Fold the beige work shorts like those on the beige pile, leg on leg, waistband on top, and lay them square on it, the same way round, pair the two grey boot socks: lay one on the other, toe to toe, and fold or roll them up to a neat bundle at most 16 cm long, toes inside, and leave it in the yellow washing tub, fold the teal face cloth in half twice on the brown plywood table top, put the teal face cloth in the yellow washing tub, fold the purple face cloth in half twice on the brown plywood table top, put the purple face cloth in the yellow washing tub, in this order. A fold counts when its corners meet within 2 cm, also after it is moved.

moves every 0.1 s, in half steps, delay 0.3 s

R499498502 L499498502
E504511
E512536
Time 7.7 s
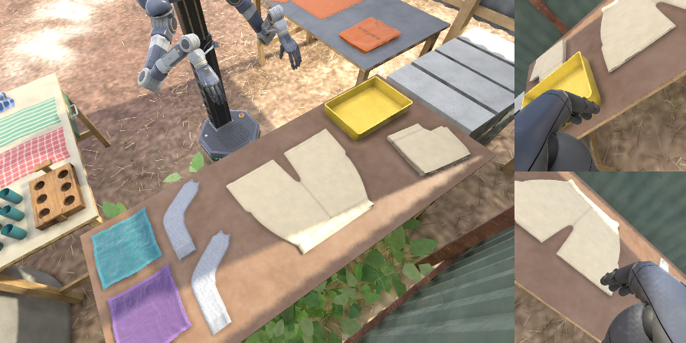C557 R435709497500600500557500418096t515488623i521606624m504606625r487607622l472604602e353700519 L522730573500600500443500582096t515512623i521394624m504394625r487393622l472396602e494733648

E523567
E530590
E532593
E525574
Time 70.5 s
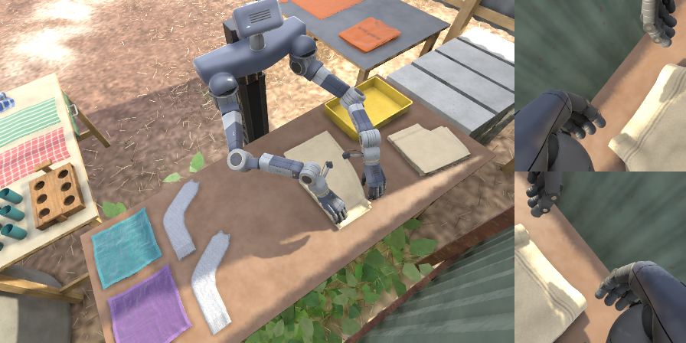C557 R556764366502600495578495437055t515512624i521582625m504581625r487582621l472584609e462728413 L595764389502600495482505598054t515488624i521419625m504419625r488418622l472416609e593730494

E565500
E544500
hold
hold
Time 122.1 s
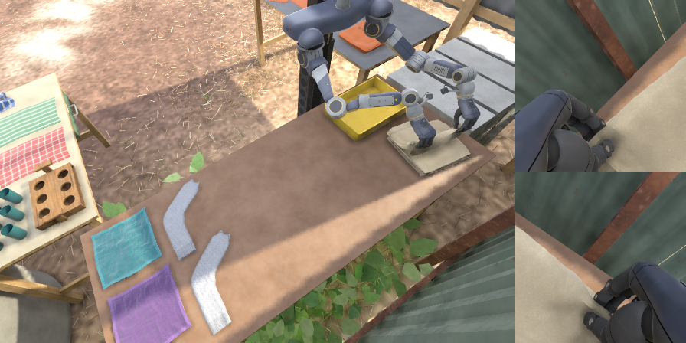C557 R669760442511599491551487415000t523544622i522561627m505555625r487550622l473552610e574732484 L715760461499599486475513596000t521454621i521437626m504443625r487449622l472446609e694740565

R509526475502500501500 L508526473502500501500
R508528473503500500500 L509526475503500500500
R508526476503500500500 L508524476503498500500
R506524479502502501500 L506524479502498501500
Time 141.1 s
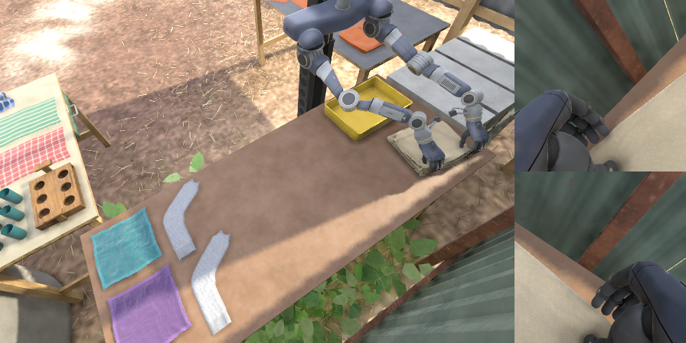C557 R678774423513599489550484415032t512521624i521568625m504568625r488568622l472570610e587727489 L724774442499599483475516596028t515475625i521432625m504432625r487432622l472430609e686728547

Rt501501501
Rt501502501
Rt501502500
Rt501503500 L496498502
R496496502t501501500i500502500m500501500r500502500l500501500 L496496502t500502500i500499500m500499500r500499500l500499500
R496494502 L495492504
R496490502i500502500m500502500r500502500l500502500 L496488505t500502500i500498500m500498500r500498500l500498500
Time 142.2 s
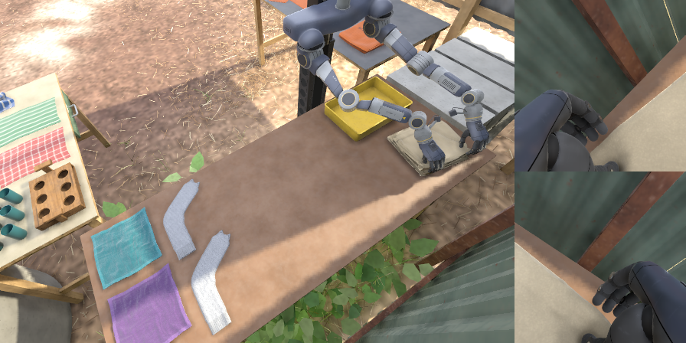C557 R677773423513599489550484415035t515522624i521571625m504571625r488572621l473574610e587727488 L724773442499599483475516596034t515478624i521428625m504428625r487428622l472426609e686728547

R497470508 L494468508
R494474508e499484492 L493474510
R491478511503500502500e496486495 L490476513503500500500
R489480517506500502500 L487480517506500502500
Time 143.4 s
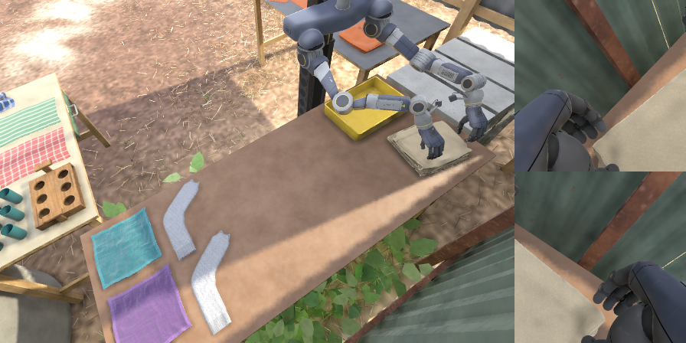C557 R672759434510599495551491415040t515520624i521574625m504574625r488575622l473576610e579726484 L717759452497599489476509597039t515480624i521426625m504426625r487425622l472424609e693731556

R478494541506500502500 L468494538506502505500
R480498540506498502500 L472498536506500505500
R481500538508498503500 L472500534508500503500
R481502538508500503500 L472502534508502503500
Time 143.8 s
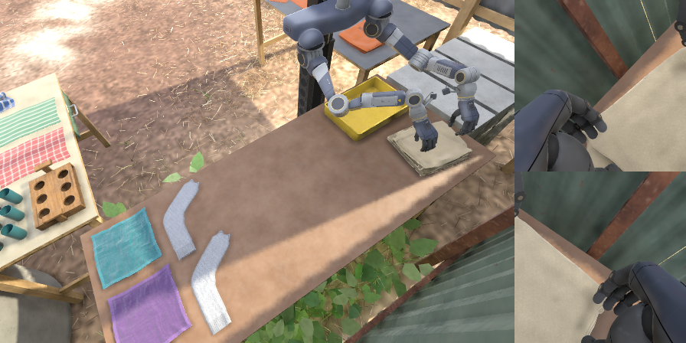C557 R667757444508600501552497415040t515520624i521574625m504574625r488575622l473576610e575728482 L709757461494600495476504597039t515480624i521426625m504426625r487425622l472424609e695735561

R481502538506500502500 L472502534506502502500e505508516
R481504538506498502500 L472502536506500502500
R481506538509498502500 L472504536508500503500
R481506538509500502500 L473506535506502505500
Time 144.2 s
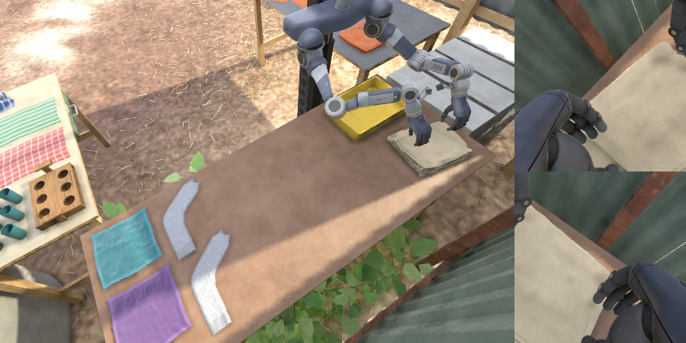C557 R663757453506600506552502415040t515520624i521574625m504574625r488575622l473576610e572731482 L703757469492600500477498597039t515480624i521426625m504426625r487425622l472424609e695738565

R481508538508500503500e489510501 L473510535506502505500
R480512540505498504500e489510501 L472512536506500502500
R480512540506498502500e488514503 L472512536506500502500
R482514537506500502500 L473512532506502502500
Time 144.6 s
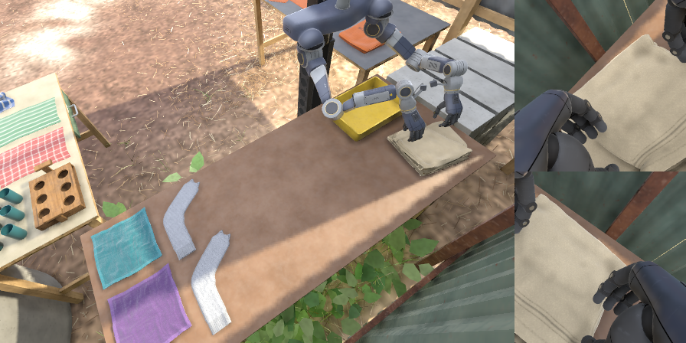C557 R659759461505599511553507415040t515520624i521574625m504574625r488575622l473576610e569734483 L697758477489599504477493597039t515480624i521426625m504426625r487425622l472424609e696741570

R487508523 L483508519
R495502509502500501500 L494502508502500501500
hold
hold
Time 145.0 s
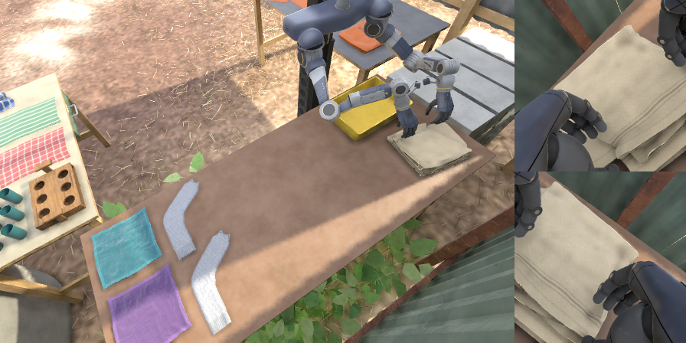C557 R655762469503599515553511416040t515520624i521574625m504574625r488575622l473576610e566737483 L692761485488599508478489597039t515480624i521426625m504426625r487425622l472424609e695746574

hold
hold
L497498500
L498498499
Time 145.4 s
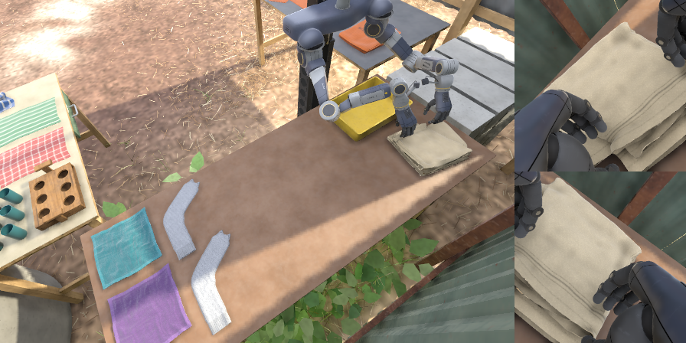C557 R655762470502599516553512416040t515520624i521574625m504574625r488575622l473576610e566738484 L691762485487599509478488597039t515480624i521426625m504426625r487425622l472424609e695746574

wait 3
R499500502501498498500 L497500500i500501500m500501500r500501500
Rt500501500r500498500l500499500 L494500498502502501500t500499500i501500500r500502500l500502500
R500502503503498500500t501505500i499498500m500499500 L492502494t501494500i500502500m500501500
R504504505503496500500t500503500m500497500r500497500l500498500 L492502491502504504500t500497500i500503500m500503500r500503500l500504500
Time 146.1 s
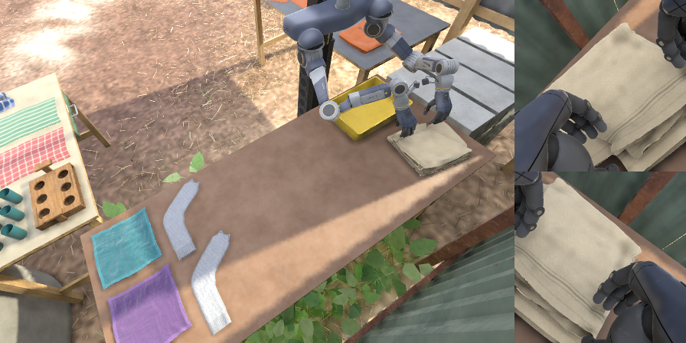C557 R655762470502599516553512416040t515520624i521574625m504574625r488575622l473576610e566738484 L691762485487599509478488597039t515480624i521426625m504426625r487425622l472424609e695746574

R504506508504496498500t500506499i500497500m500498500l500497500 L490506490504504505500t500494499i500503500
R504508508507496498500t501515497i500492499m500495499r500496500l500495500 L489508489504504505500t501486497i500508499m500505499r500504500l500504500
R504510505507494498500t500502500i500496500m500496500 L487510490502506507500t500499500i500501500m500501500
R504512505507494498500t501506499i500496500m500497500r500495500l500495500 L489512491502506507500t501492498i500505499m500503499r500504500l500504500
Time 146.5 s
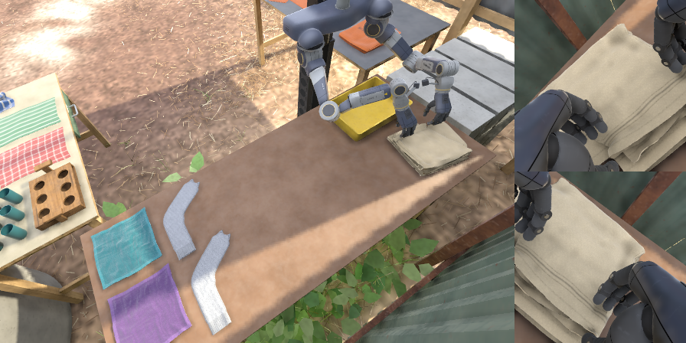C557 R656763471502598518555514418035t515523624i521572625m504573625r488573622l473575610e566738484 L690762484485598511480486597034t515476624i521428625m504427625r487428622l472426609e694745572

R502512504508494496500t499496502i500500501m500498501r500497500l500497500 L490514493504506505500t499503502i500501501m500502501
R501514506508494496500t500503500i500498500m500499500r500497500l500497500 L494514495504506505500t500498500i500502500m500501500r500503500l501503500
R499516504506496499500t501514496i500492498m500495499 L496516499502504504500t501487496i500508498m500504499
R500516503503496500500t500502500i500498500m500498500 L496518502502502504500t500499500i500502500m500501500l500501500
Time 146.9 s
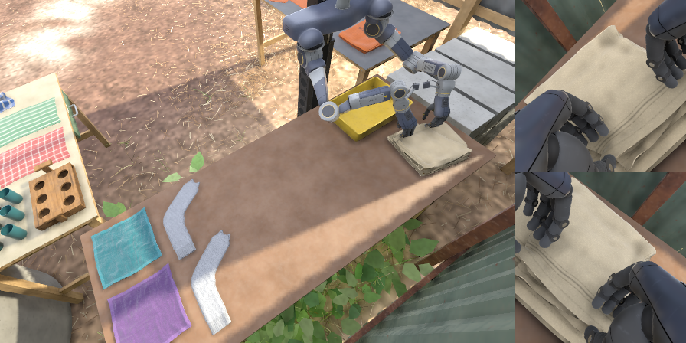C557 R657765472503597524559517421021t516531623i521566625m504568625r488567622l472569610e566740485 L687765481481597514485482597020t516468623i521433625m504432625r487433622l472431609e693745569

R498518503t501508498i500495499m500496499 L498518503500502503500t501492498i500505499m500503499
R498520503t499491502i500503501m500500501 L496518505t499509503i500497501m500501501
R498516503t499492502 L494516508i500498501
R498512503i500503501 L494512511
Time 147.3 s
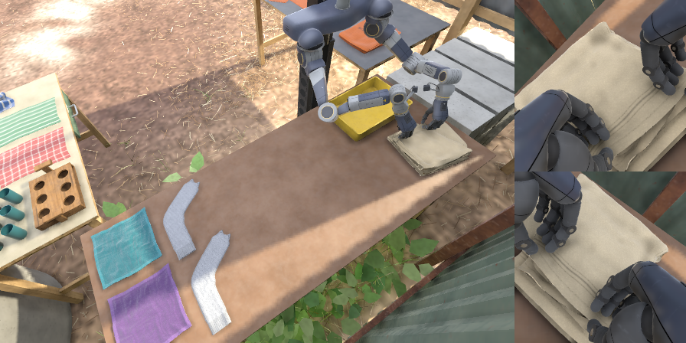C557 R658769473503596527562520424010t516539622i521562624m504565625r488565622l472567610e566742486 L687769481478596517488480597010t516461622i521438624m504434625r487435622l473433609e693745569

R496510505 L493510512
R496508505 L492508514
R495506506 L492508514
R495506506 L492506514
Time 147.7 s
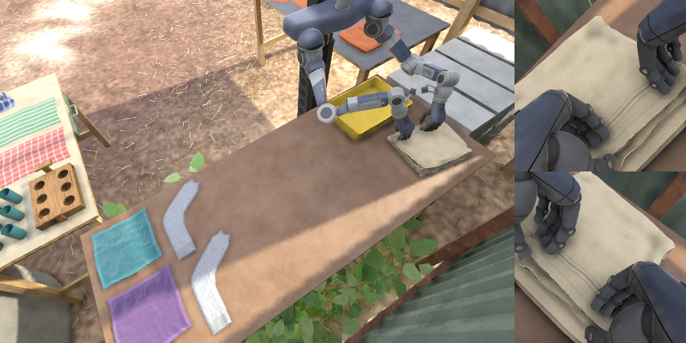C557 R657772473503596527562520424019t515530624i521564625m504565626r488565621l472567610e565744487 L686772482478596517489480597019t515469624i521436625m504435625r487435622l472433609e691748571

R495506506 L492506514
R497506508m500499499 L492506514e503502510
R497504508 L493504512
R496504505 L495504509m500501500
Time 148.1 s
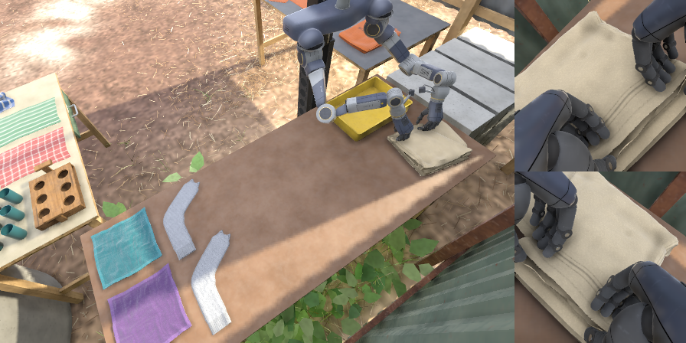C557 R657774474503596527562519424020t515529624i521564625m504565626r488565621l472567610e564745487 L685774485478596517489481597019t515470624i521436626m504435625r487435622l472433609e691750573

R496502505 L497504508
hold
Rm500501501 L496500505r501501500
Rr500499500 L498500503
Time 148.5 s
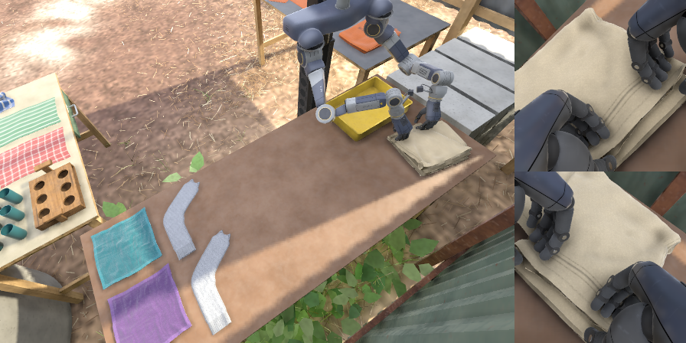C557 R656775475503596527562519424020t515529624i521564625m504564625r488565621l472567610e563746488 L684775487478596517489481597020t515470625i521436626m504435625r487435622l472433609e691752576

R499500502m501501501 Lm500501499
hold
hold
Rr499500500 Li500500499r499500500
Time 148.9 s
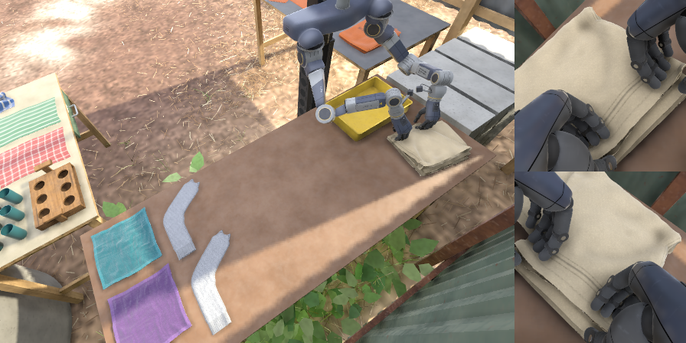C557 R656775476503596527562519424020t515529624i521564625m504564625r488565622l472567610e563746488 L684775487478596517489481597019t515470625i521436626m504436625r488436622l472433609e691752576

R499500502
R500500503m499501500
Li500501500
Lm500500501r500499500
Rr501500500
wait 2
L499502502m501500500
R499500502 Li500500501
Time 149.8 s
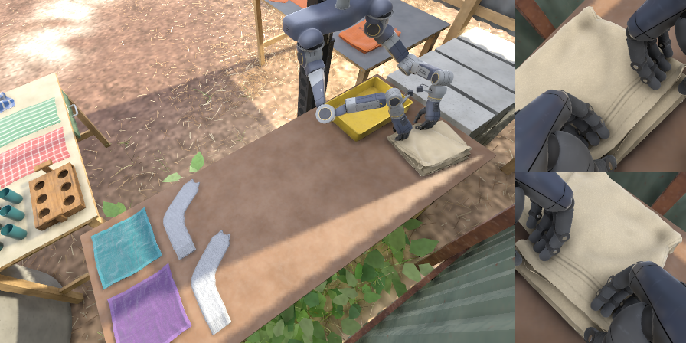C557 R657776476503596527562519424020t515529624i521564625m504564625r488565621l472567610e564746488 L684775487478596517489480597019t515470625i521436625m504436626r487435622l472433609e691752576

hold
Rr500501500 L498502503
Li500501500
Lm499500500
hold
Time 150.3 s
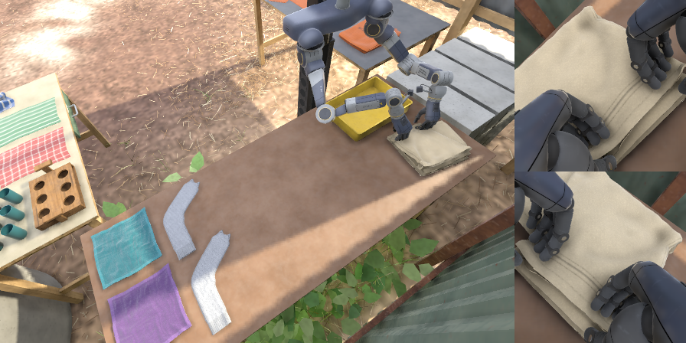C557 R657776476503596527562519424020t515529624i521564625m504564625r488565621l472567610e564746488 L684776487478596517489480597020t515470625i521435626m505436625r487435622l472433609e691752576

R499502502 L497502500
Li500501499
R497500500r500499500
hold
R499498502m501500500 Lr501500500
hold
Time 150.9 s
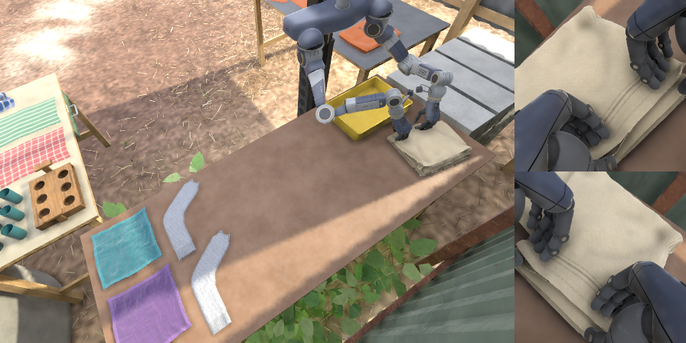C557 R657776476503596527562519424020t515529624i521564625m504564625r488565621l472567610e563746488 L684776487478596517489481597019t515470625i521436625m504436625r487435621l472433609e690752576

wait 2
Rr499501500
Rm499501501 L498500503i499500500r499500500
R498500503 L498500506
R497500508 L497500508
R495500509r501500500 L495500509i501500500
R494500508 L495500509r500500501
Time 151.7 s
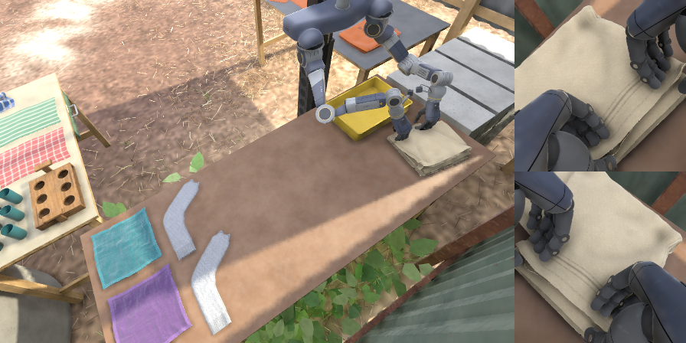C557 R657776476503596527562519424020t515529624i521564625m504564625r487565621l472567610e563746488 L683776487478596517489481597019t515470625i521436625m504436625r488435621l472433609e690752576

R495500506 L494500508
R497500508 L494502508
R497500508m500500499 L497502508
R495500509 L497500508
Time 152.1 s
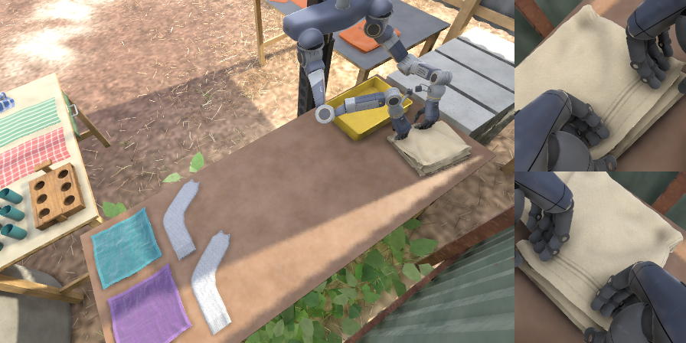C557 R656776477503596527562519424020t515529624i521564625m504565626r488565621l472567610e563747489 L683776489478596517489481597020t515470625i521435625m504435625r487435622l472433609e690753577

R494500508m500499499 L495500509m501500500r500500499
R495500506 L495500509
R497498508 L495500509
R497498508 L495500509
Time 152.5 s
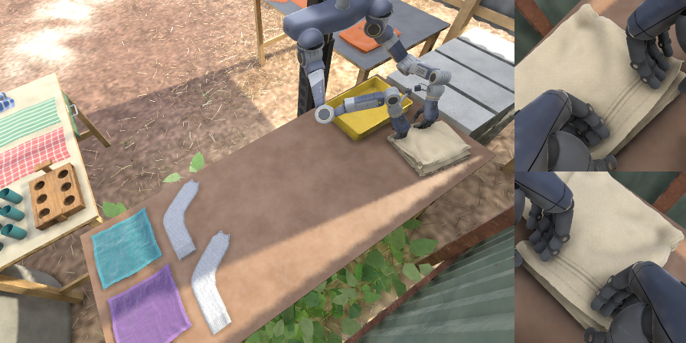C557 R655776479503596527562519424020t515529624i521564625m504565625r488565621l472567610e562748489 L682776490478596517489481597020t515470625i521435625m504435625r487435622l472433609e690754578

R497500508 L495500506
R497500508m500500501 L495500506m499501500
R495498509 L495500506i499501501
R495498506 L497500508
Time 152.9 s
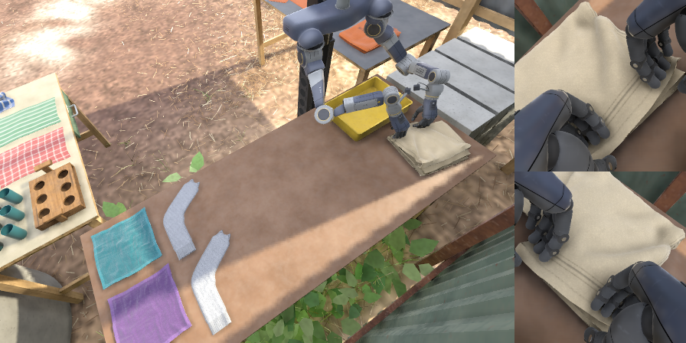C557 R655776480503596527562520424020t515529624i521564625m504564625r488565621l472567610e562748489 L682776491478596517489480597020t515470625i521435625m505435625r487435621l472433609e690754579

Lm500500499
Li500502499
L498498503
hold
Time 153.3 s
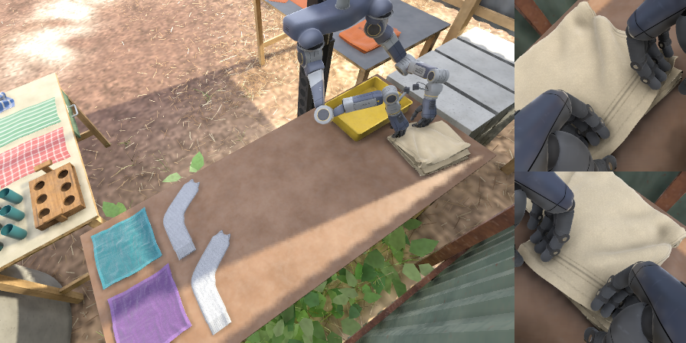C557 R654776481503596527562519424020t515529624i521564625m504564626r488565621l472567610e562749490 L681776493478596517489481597020t515470625i520435626m504436625r487435621l472433609e689755580

hold
R498498503 Li501499500m500501501
R497490500 L497500500
R497482498
R499482494501500498500 Li500499500
R500488493
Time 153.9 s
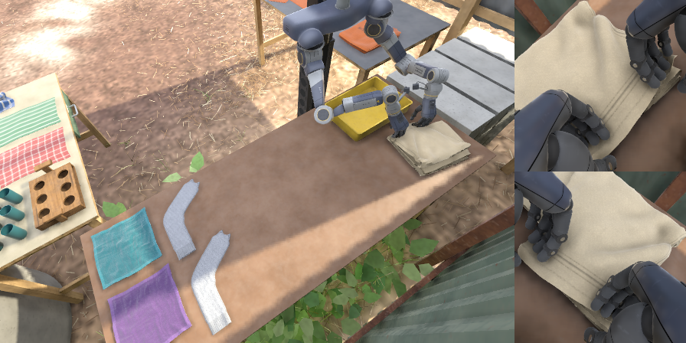C557 R654776481503596527562520424020t515529624i521564625m504564626r488565621l472567610e562749489 L681776493478596517489480597019t515470625i521437625m504436625r487435621l472433609e689755580

R500494490
R501498488
R503502487
R503502487
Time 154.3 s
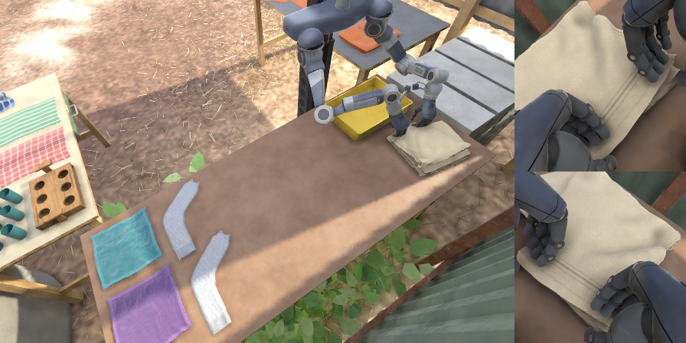C557 R654773480504596528562520424020t515529624i521564625m504564626r488565621l472567610e562747489 L681776493478596517489480597019t515470625i521436625m504436626r487435621l472433609e689755580

R502504491 Lm500500499
R500506497
R497510500
R497512500
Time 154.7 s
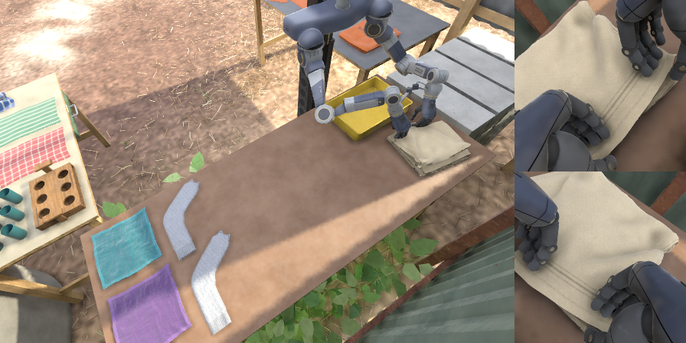C557 R655773477504596528562520424020t515529624i521564625m504564626r488565621l472567610e563747488 L681776493478596517489480597019t515470625i521436625m504436626r487435621l472433609e689755580

R497510500
R499508502
Lm500499501
R498502503
